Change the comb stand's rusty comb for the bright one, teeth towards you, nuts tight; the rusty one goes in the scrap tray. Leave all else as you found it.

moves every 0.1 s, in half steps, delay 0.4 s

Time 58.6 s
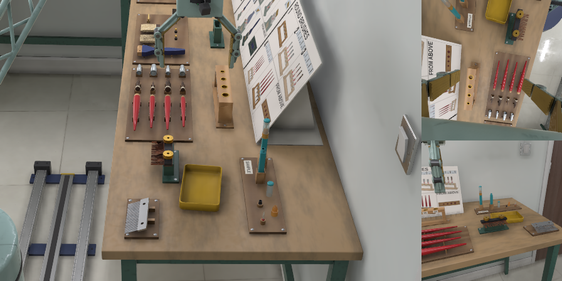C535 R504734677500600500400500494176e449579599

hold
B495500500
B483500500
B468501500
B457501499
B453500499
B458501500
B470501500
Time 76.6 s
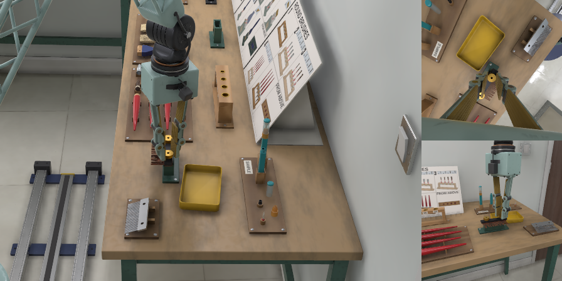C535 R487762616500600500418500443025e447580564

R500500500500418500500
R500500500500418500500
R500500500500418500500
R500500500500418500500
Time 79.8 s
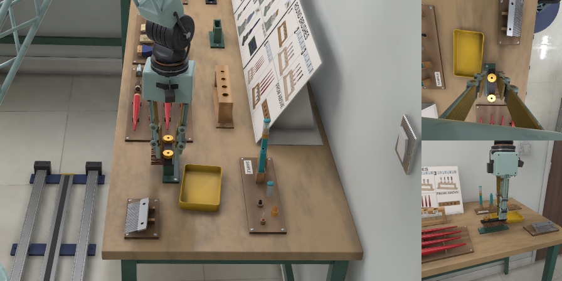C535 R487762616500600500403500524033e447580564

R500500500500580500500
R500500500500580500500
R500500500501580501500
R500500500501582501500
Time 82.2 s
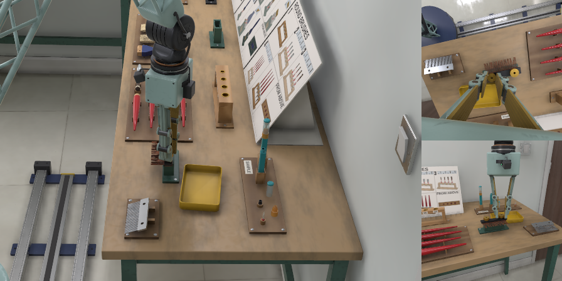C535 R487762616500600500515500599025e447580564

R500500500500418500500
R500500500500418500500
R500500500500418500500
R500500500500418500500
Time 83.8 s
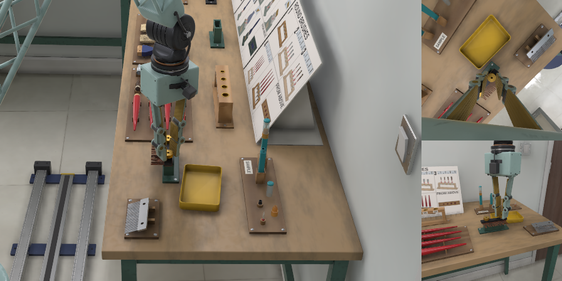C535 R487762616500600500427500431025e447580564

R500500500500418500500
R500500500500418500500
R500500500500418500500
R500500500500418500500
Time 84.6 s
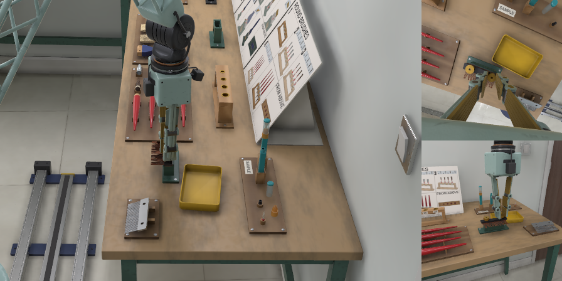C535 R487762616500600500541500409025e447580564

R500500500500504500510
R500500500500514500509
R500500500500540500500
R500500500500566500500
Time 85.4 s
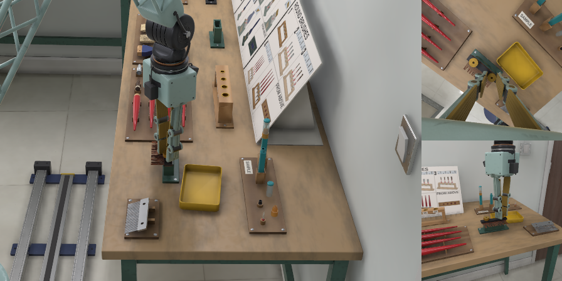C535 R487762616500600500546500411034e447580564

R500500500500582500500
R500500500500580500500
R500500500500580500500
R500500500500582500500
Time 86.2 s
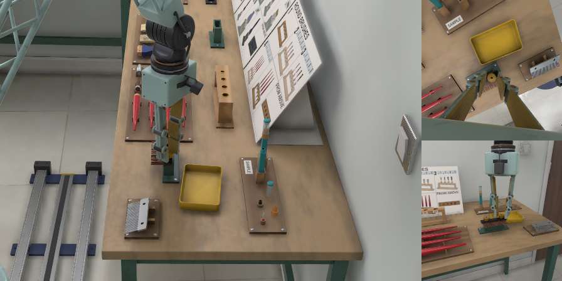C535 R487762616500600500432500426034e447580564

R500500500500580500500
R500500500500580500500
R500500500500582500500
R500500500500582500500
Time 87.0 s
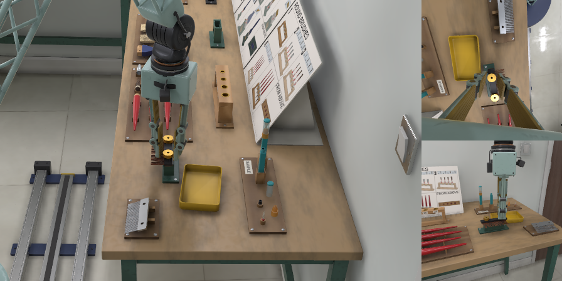C535 R487762616500600500408500539034e447580564

R500500500500582500500
R500500500500582500500
R500500500500580500500
R500500500500580500500
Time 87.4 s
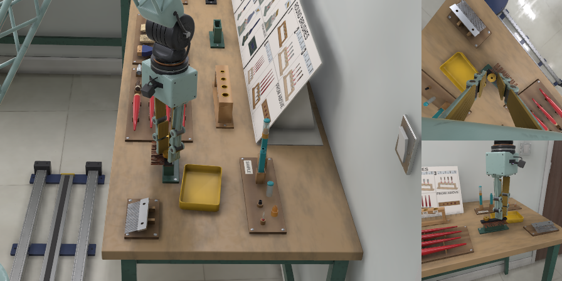C535 R487762616500600500446500584034e447580564

R500500500500580500500
R500500500500580500500
R500500500500580500500
R500500500500582500500
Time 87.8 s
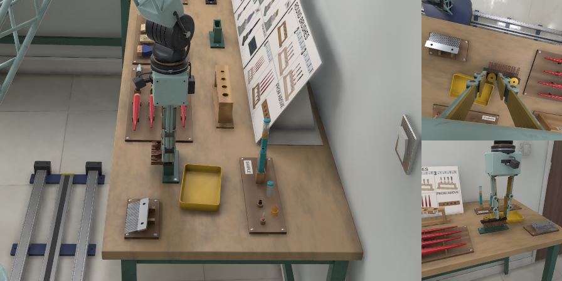C535 R487762616500600500505500600034e447580564

R500500500500582500500
R500500500500574500480
R500500500500546500500
R500500500500512500500
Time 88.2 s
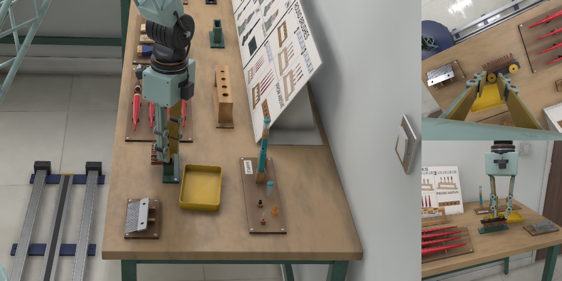C535 R487762616500600500561500579034e447580564

R500500500500468500500
R500500500500434500500
R500500500500418500500
R500500500500416500500
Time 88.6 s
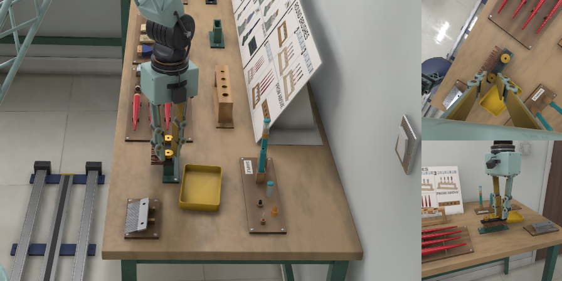C535 R487762616500600500589500546026e447580564

R500500500500418500500
R500500500500418500500
R500500500500418500500
R500500500500418500500
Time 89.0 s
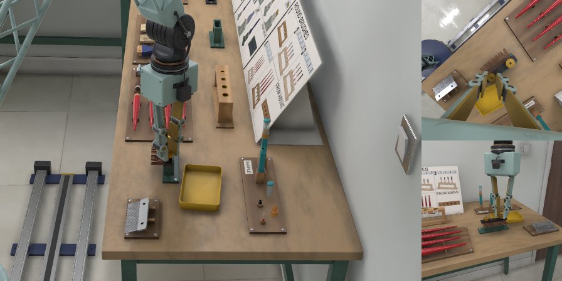C535 R487762616500600500558500582026e447580564

R500500500500418500500
R500500500500418500500
R500500500500418500500
R500500500500418500500
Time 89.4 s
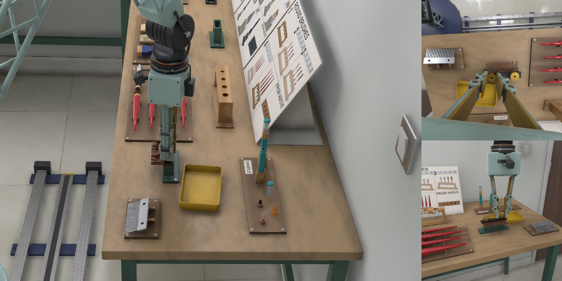C535 R487762616500600500500500600026e447580564

R500500500500418500500
R500500500500418500500
R500500500500418500500
R500500500500418500500
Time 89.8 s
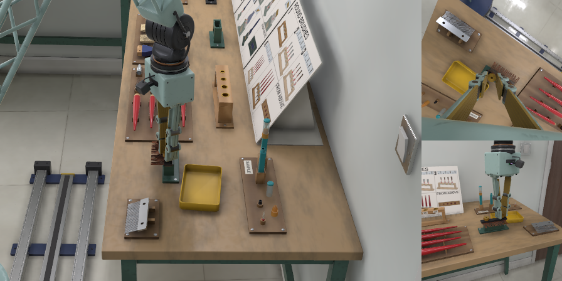C535 R487762616500600500442500581026e447580564

R500500500500418500500
R500500500500418500500
R500500500500418500500
R500500500500418500500
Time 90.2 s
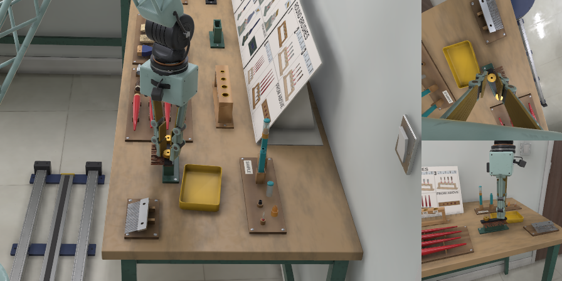C535 R487762616500600500405500532026e447579564

R500500500499418501500
R500498500499418501500
R500498500500418500500
R500498500500418500500
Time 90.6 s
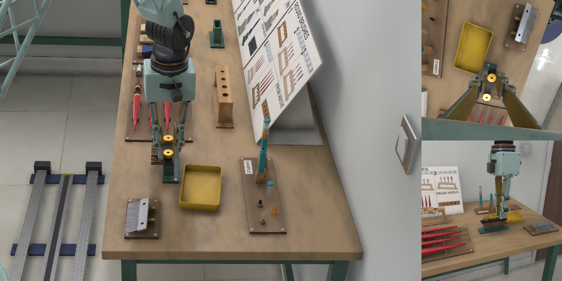C535 R487762616500600500404500471026e447579564

R500500500500418500500
R500500500500418500500
R500500500500418500500
R500500500500418500500
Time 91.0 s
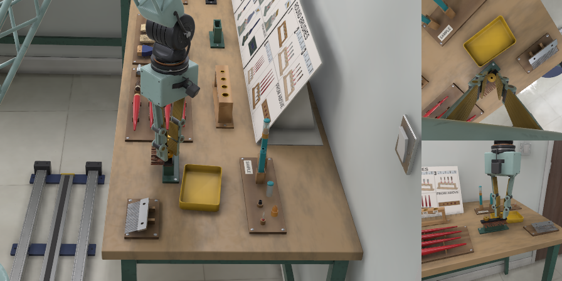C535 R487762616500600500439500421026e447580564

R500500500500418500500
R500498500500418500500
R500498500500418500500
R500498500500428500500
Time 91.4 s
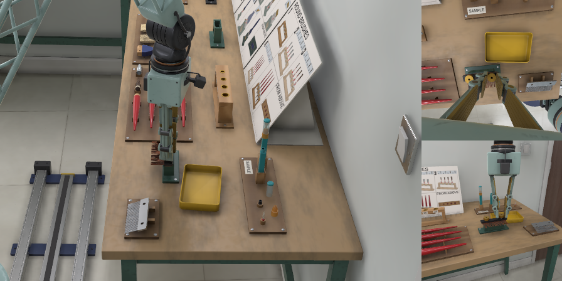C535 R487762616500600500496500400026e447580564

R500500500500458500500
hold
hold
R500500500500504500510
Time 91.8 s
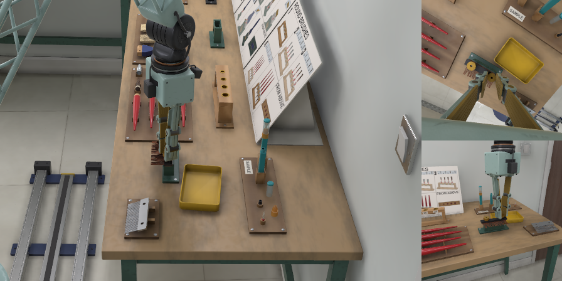C535 R487762616500600500554500416026e447580564

R500500500500514500508
R500500500500542500500
R500500500500568500500
R500500500500580500500
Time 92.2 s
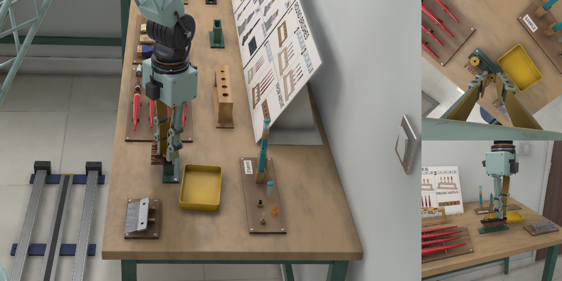C535 R487762616500600500564500423026e447580564

R500498500500582500500
R500500500500582500500
R500500500500584500500
R500500500500582500500
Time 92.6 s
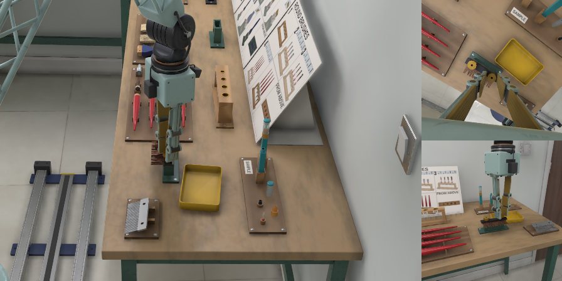C535 R487762616500600500532500405034e447580564

R500500500500582500500
R500500500500582500500
R500500500500582500500
R499500499500582500500
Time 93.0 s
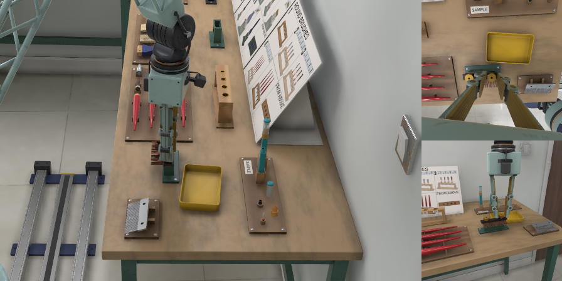C535 R487762616500600500470500405034e447579563

R500500500500582500500
R500500500500582500500
R500500500499582501500
R500500500499582501500
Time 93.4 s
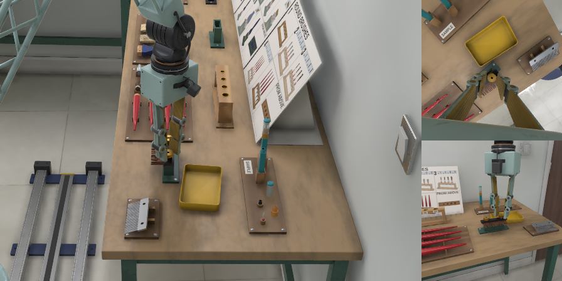C535 R487762616500600501420500440034e447579563

R500500500500582500500
R500500500500582500500
R500500500500582500500
R500500500500582500500
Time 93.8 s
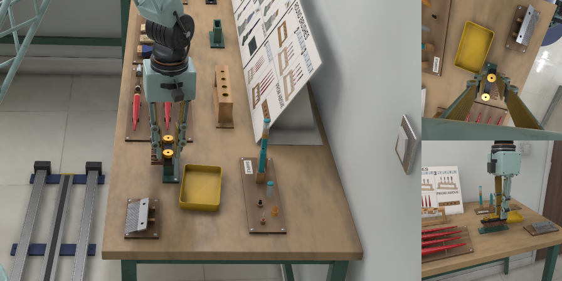C535 R487762616500600500400500497034e447580564

R500500500500582500500
R500500500500582500500
R500500500500582500500
R500500500500582500500
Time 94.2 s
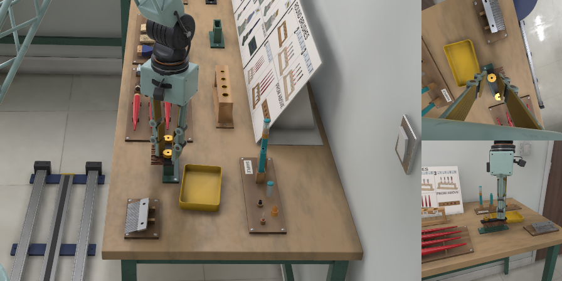C535 R487762616500600500417500556034e447579564

R500500500500582500500
R500500500500582500500
R500500500500582500500
R500500500500582500500
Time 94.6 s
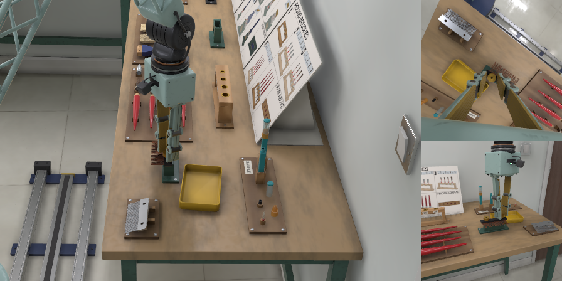C535 R487761616500600500466500594034e447579564

R500500500500582500500
R500500500500582500500
R500500500500582500500
R500500500500582500500
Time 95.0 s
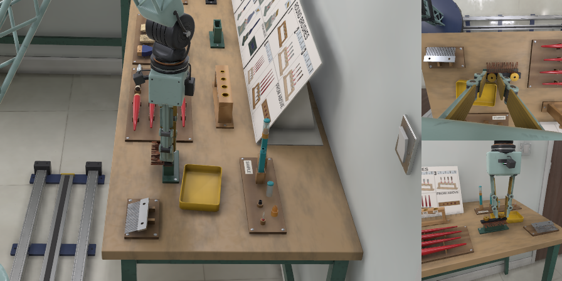C535 R487762616500600500527500596034e447580564

R500500500500582500500
R500500500500582500500
R500500500500574500481
R500500500500546500500
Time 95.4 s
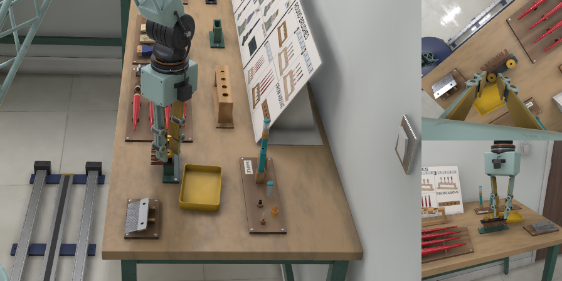C535 R487762616500600500578500563034e447579564

R500500500500520500500
hold
hold
hold
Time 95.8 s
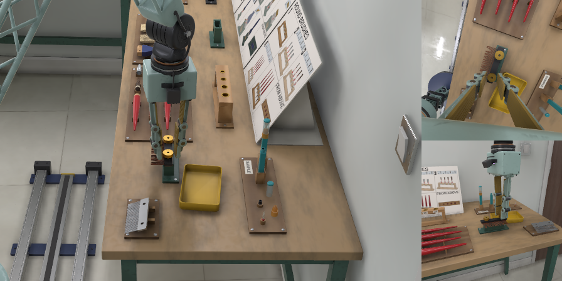C535 R487762616500600500599500511034e447580564

hold
hold
hold
hold
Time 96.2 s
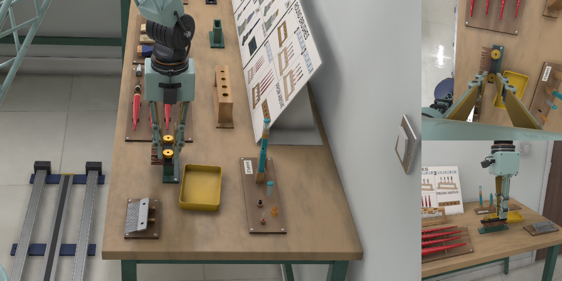C535 R487762616500600500600500507026e447580564

hold
R500496500500466500500
R500496500500432500500
R500496500500420500500
R500496500500420500500
R500496500500420500500
R500496500500420500500
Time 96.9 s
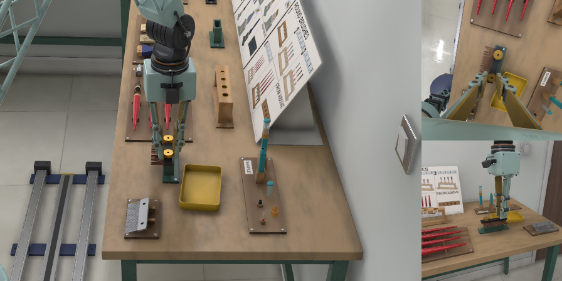C535 R487762616500600500595500531026e447580564

R500496500500420500500
R500496500500420500500
R500496500500420500500
R500496500500420500500
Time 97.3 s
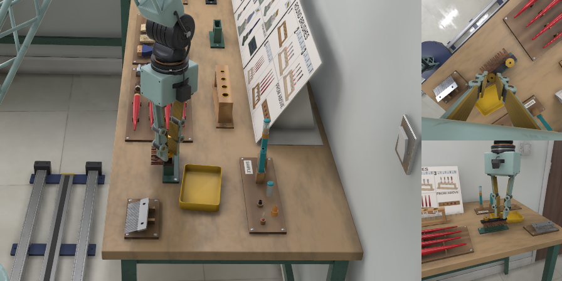C535 R487762616500600500560500580026e447580564

R500496500500420500500
R500496500500420500500
R500496500500418500500
R500496500500420500500
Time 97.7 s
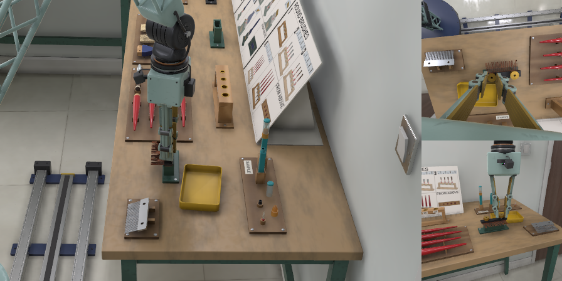C535 R487762616500600500504500600026e447580564

R500496500500420500500
R500496500500420500500
R500496500500420500500
R500496500500420500500
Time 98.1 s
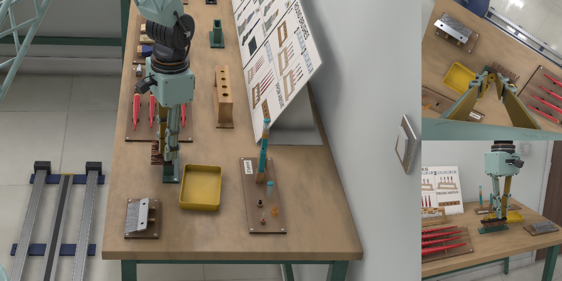C535 R487762616500600500446500584026e447579564

R500496500500420500500
R500496500500418500500
R500496500500420500500
R500496500500420500500
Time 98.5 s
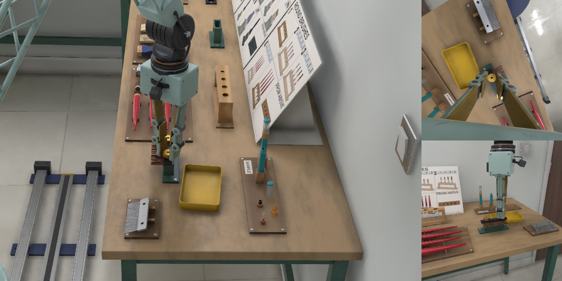C535 R487762616500600500408500539026e447579564

R500496500500420500500
R500496500500420500500
R500496500500420500500
R500496500500420500500
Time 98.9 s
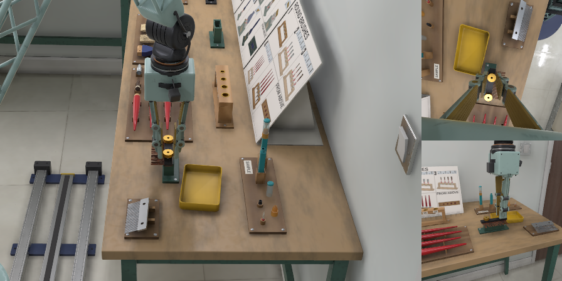C535 R487762616500600500402500479026e447579564

R500496500500420500500
R500496500500420500500
R500496500500418500500
R500496500500420500500
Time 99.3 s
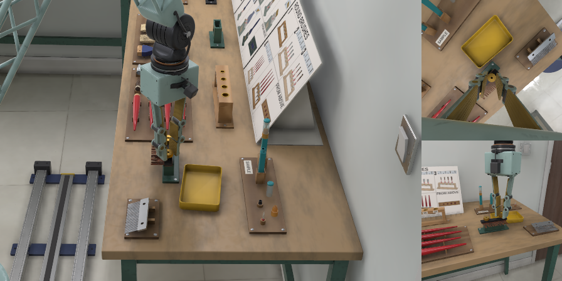C535 R487762616500600500432500427026e447579564

R500496500500420500500
R500496500500420500500
R500496500500420500500
R500500500500420500500
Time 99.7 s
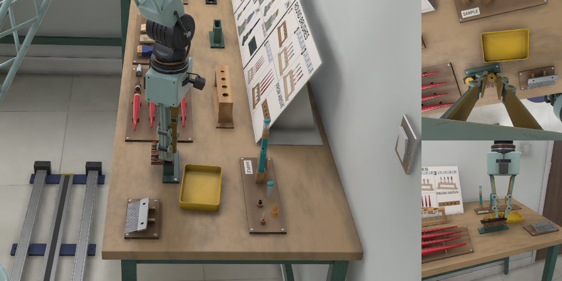C535 R487762616500600500486500401026e447579564

R500502500500424500500
R500498500500450500500
R500494500500480500500
hold
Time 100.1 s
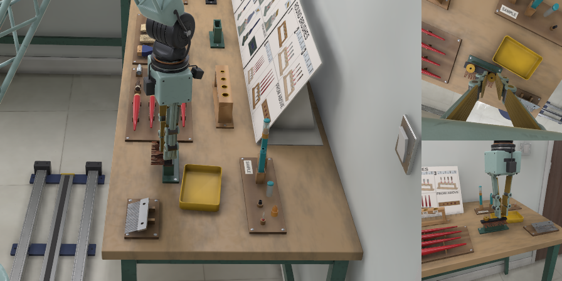C535 R487761616500600500545500411026e446579563

R500498500
hold
hold
hold
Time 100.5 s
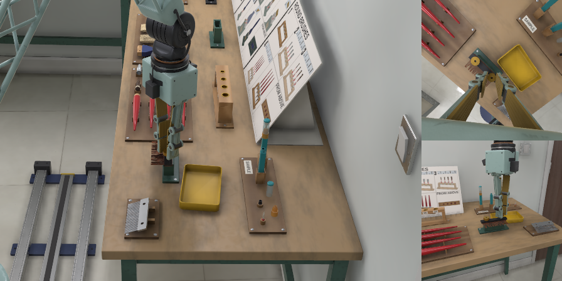C535 R487760616500600500564500423026e446579563

hold
hold
R500502500
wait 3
R500496500
R500492500500506500500
R504488504500534500500
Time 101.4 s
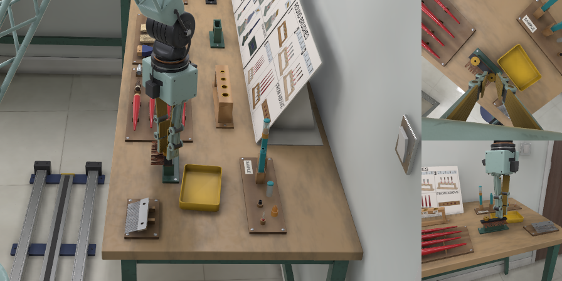C535 R487761616500600500564500423026e446579563

R511486509500566500500
R518490516500580500500
R522494521500582500500
R527498527500582500500
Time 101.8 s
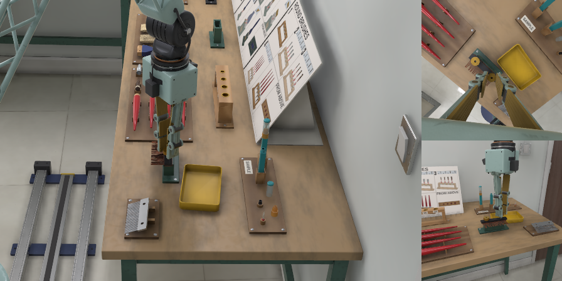C535 R488759617500600500555500417026e446578563

R531500528500582500500
R531500528501582499500
R531502528501582499500
R530504530500582497500
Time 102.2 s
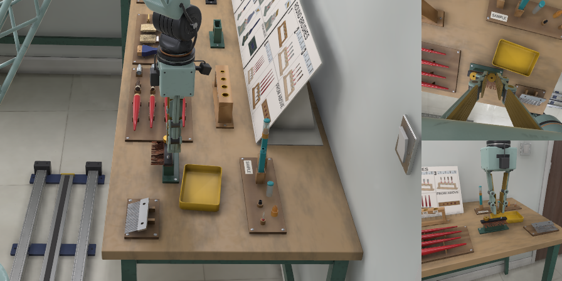C535 R492758621499600500497499400026e448580564

R530510530500582497500
R528514528501582499500
R530518527501582499500
R526524522501582499500
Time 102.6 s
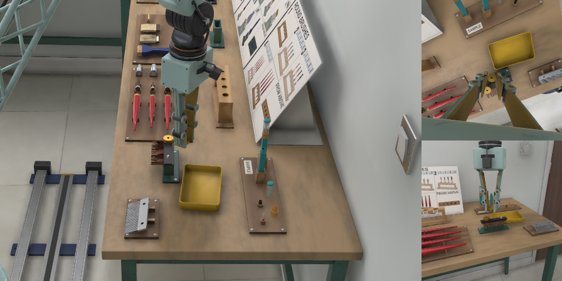C535 R499758627499600499439499421026e451584567

R520530519501582499500
R518534516503582497500
R512536510501582499500
R508536506500582497500
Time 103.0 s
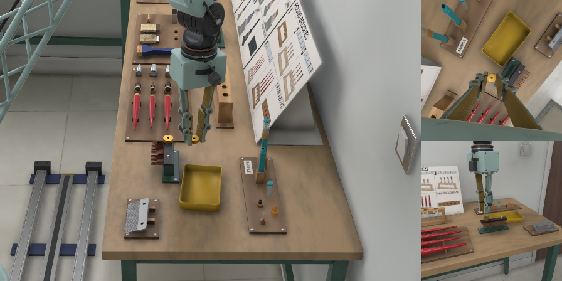C535 R505762633499600499404499471026e456590571

R505530506500582497500
R503526503501582499500
R501522501500576500500
R500520500500548500500
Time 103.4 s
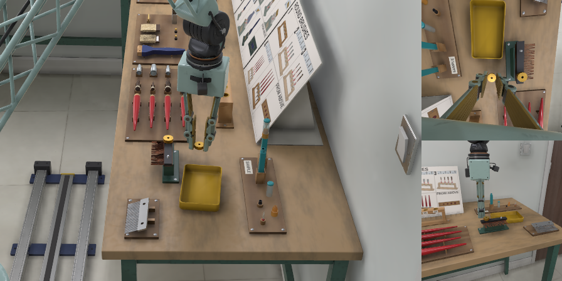C535 R508770636500600500405500532026e459596575

R500518500
R500514500
R500508500
R499504499
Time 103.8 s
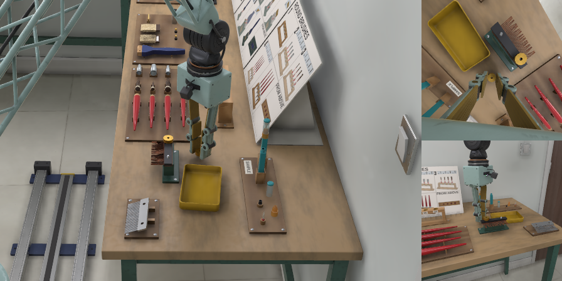C535 R508775636500600500434500575026e461599578

R500502500500500500516
R500502500
hold
hold
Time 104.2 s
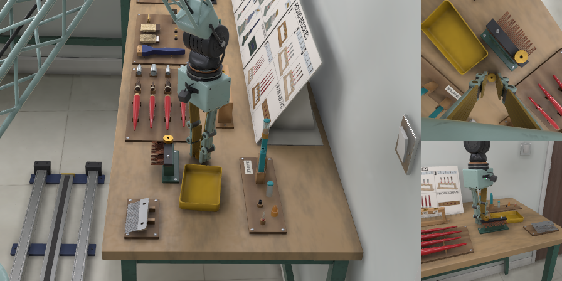C535 R508777636500600500434500575026e462600579

hold
hold
R500484500
R500470500500506500500
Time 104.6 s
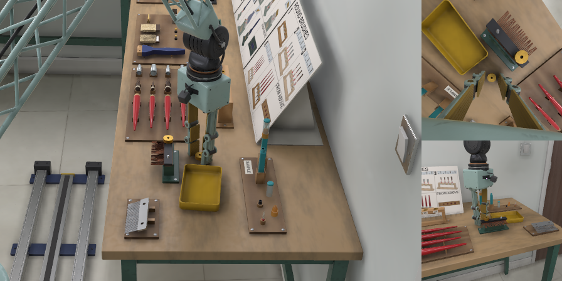C535 R508777636500600500434500575042e462601579

R499466499500534500500
R499474501500562500500
R499472501500576500500
R497468500500578500500
R493464498500578500500
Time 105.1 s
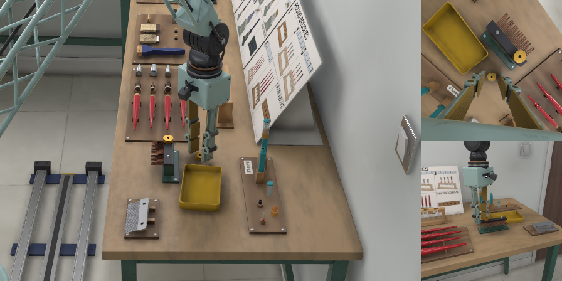C535 R508773636500600500438500578042e460598577

R487462498500578500500
R480462499500578500500
R476466497499578501500
R470472497499578501500
